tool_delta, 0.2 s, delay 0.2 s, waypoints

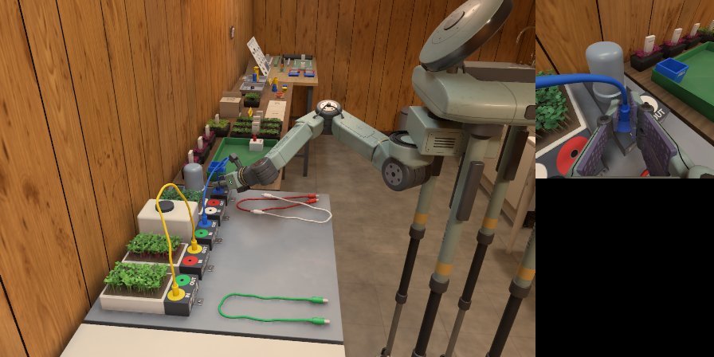R -161 672 1284, -66 48 58, 66 1 75, 14. Base. Camera 751, 1 45 89, 100 -2 0

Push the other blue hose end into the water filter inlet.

R498500501500499500510 B500500500
